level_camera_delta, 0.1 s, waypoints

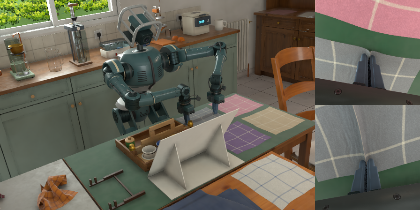R 97 887 1707, 6 100 3, 51 -1 -86, 2. L 278 887 1819, -5 100 -2, 53 1 -85, 2. Base. Camera 901, -4 41 91, 100 9 0

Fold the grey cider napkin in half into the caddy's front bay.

R500498499501500500499 L500499500499501500499 B500500500
